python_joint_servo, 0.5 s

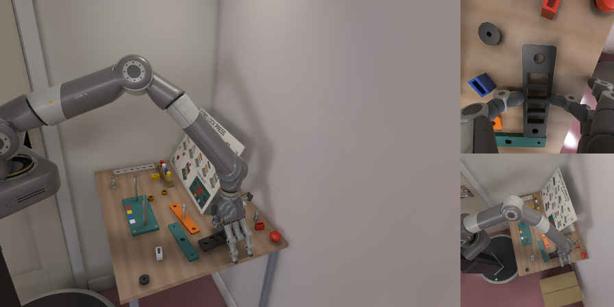R joints 30 63 -30 81 23 53 26, 472 -490 796, -1 -2 -100, -39 -92 2, 43, tips 0 -35 158, 30 102 172, 0 31 161, -30 101 174. Torso joints 788. Base. Camera -228 -884 1543, 77 45 -46, 54 -84 9
arm.servo_j([0.521, 1.096, -0.532, 1.415, 0.407, 0.929, 0.462])
arm.gripper.move(0.043)
arm.move_thumb(0.000, -0.035, 0.158)
arm.move_index(0.030, 0.102, 0.172)
arm.move_middle(0.000, 0.031, 0.161)
arm.move_ring(-0.030, 0.101, 0.174)
torso.move(0.788)
base.move(0.000, 0.000, 0.000)

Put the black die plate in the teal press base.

arm.servo_j([0.318, 0.895, -0.672, 1.708, 0.466, 0.935, 0.778])
arm.gripper.move(0.028)
arm.move_thumb(0.000, -0.022, 0.153)
arm.move_index(0.030, 0.094, 0.176)
arm.move_middle(0.000, 0.012, 0.152)
arm.move_ring(-0.030, 0.094, 0.177)
